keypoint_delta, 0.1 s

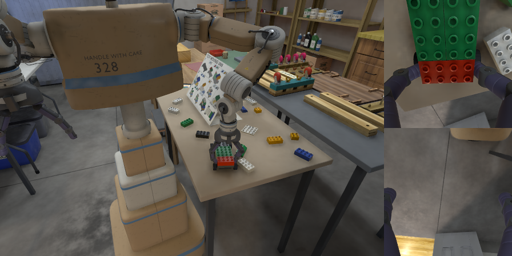R -378 297 418, 0 100 0, 92 0 40, 126, tips 0 -74 146, 0 74 147. L 112 557 630, 0 100 -1, 100 0 1, 56, tips 0 36 145, 0 -37 145. Base. Camera 604, -2 54 84, 100 3 0

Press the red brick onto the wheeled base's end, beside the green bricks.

R500500499501500501501500501i500500500 L500505502485501501514500501t500469490i500546482 B500500500
